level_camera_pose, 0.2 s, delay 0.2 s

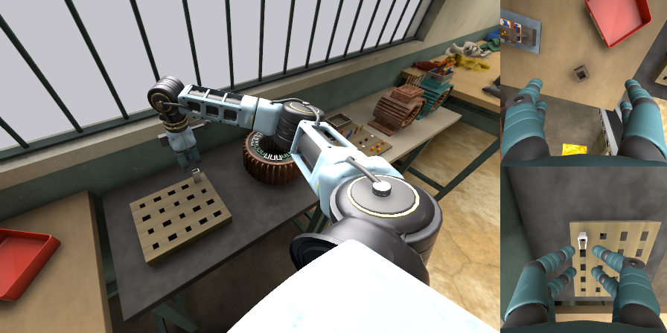R -188 454 448, 0 100 0, 54 0 -84, 23, tips 18 -19 131, 19 20 131, -19 20 131, -19 -19 131. L -538 306 -2, 0 100 0, 66 0 75, 112, tips 19 66 131, 19 -66 131, -19 -66 131, -19 66 131. Base. Head -49 46. Camera 592, 0 72 69, 100 0 0
R453613362500600500554500416023t500500500i500500500m500500500r500500500 L366576249500600500566500575112t500500500i500500500m500500500r500500500 B500500500 E500500

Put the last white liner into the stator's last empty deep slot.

R452624361500600500554500416023 L366576250 E501500
